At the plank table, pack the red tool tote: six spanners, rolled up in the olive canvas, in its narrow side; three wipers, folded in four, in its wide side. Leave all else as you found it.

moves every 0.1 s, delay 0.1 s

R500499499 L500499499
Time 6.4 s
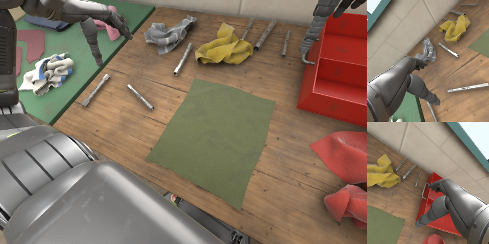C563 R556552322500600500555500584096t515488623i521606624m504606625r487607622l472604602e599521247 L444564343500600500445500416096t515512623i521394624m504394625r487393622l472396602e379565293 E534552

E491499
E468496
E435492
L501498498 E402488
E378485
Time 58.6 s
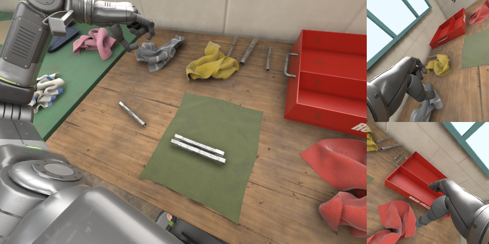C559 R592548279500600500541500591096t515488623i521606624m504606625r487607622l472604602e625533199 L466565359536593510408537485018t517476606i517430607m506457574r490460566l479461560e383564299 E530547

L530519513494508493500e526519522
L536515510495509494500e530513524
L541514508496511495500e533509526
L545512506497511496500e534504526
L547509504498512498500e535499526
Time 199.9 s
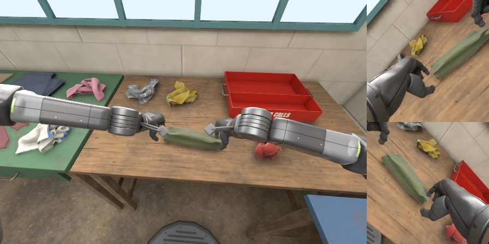C549 R535621332497600492488508599026t515519624i515575625m506543574r490540566l479539560e613575281 L475621342504600504464505407021t515478624i515428625m506457575r490460566l478461560e393543300 E504546

R507487501497502497500t501496500i500503500 L486486499497499503500t500502500
R505491500498502498500 L491491499
R502495500 L496495499
hold
R500499499
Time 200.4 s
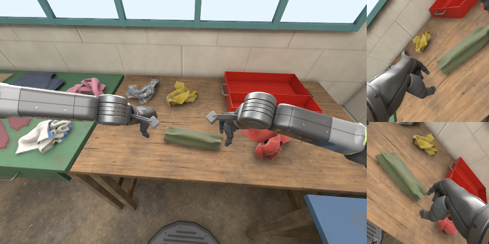C549 R538615332501599486492514599032t515514624i515579625m506543574r490540566l479539560e613571283 L469615341500600500466501406024t515481624i515426625m506457575r490460566l478461560e389538296 E504546

hold
hold
R498499501i500501500 L498499501
R496500505500501500500t500498500i500503500 L496498503500501500500t500501500i500499500
R493501510501502500500 L492498506
R490501514502504500500t500498500 L489497509500502500500t500501500
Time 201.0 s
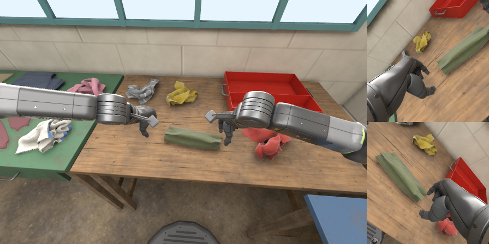C549 R537615333501599486492514599033t515514624i515580625m506543574r490540566l479539560e612571284 L468615342500600500465501406024t515481624i515426625m506457575r490460566l478461560e389538295 E504546

R487501518503504500500t500496500i500503500 L486496511500503500500e495495493
R486502521503505500500t500497500i500502500 L484496514500503500500t500501500i500499500e493496492
R485502522503505500500t500495500i500505500 L483495515500503500500e492503492
R485502523502505500500t500498500i500502500 L483496514500503500500t500502500i500498500e491508492
R485502523503505500500t500495500i500505500 L484496514500504500500i500499500
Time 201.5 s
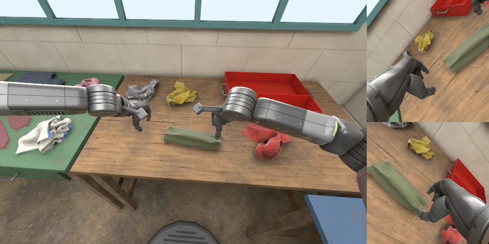C549 R531617344500599490500510599040t515509624i515584625m506543574r490540566l479539560e603573291 L461614349500600500461500408026t515482624i515424625m506457575r490460566l478461560e385538292 E504546

R485503523503506500500t500499500i500501500 L484496514500504500500i500499500
R485502522503505500500t500494500i500506500 L484495515501503500500
R485502522503505500500t500498500i500502500 L484496514501503500500t500501500i500499500
R485502522503505500500t500494500i500506500 L484496514500503500500
R486503521503505500500t500498500i500501500 L484495514500503500500t500502500i500498500
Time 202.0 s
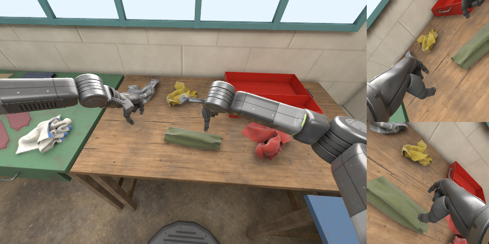C549 R523619356500600494509506599048t515504624i515590625m506543574r490540566l479539560e592574298 L452613357500600500455500411029t515483624i515423625m506457575r490460566l478461560e383539288 E504546

R486502522503505500500t500494500i500506500 L484495514500504500500
R486502522503506500500t500498500i500502500 L485496514500504500500
R487502519503505500500t500495500i500505500 L486496512500503500500
R489501516502504500500t500498500i500502500 L488496511501502501500
R493500512502503500500t500496500i500503500 L492497507501502501500
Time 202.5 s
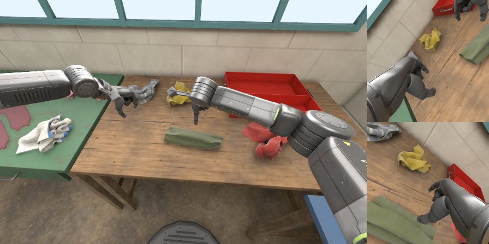C549 R515621368500600498518502598057t515498624i515596625m506543574r490540566l479539560e580574303 L444611365501600500450500414031t515485624i515421625m506457575r490460566l478461560e382540287 E504546

R496500507i500502500 L496498504
R499500503 L498498501
L500498500500500500500
hold
hold
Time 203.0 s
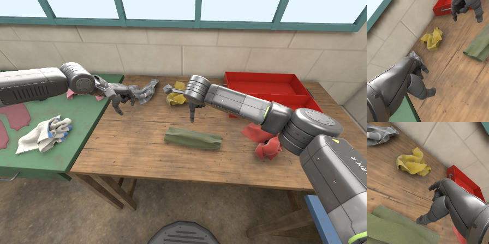C549 R513621372500600500521500598063t515494624i515600625m506543574r490540566l479539560e575574304 L441611367500600500448500415031t515485624i515421625m506457575r490460566l478461560e382540287 E504546

hold
hold
hold
L502498498
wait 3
Rm500500501
Rt500499500i502502500m499501512r500499505l500500501
Rt500496499i504504499m498512532r499502527l501498514
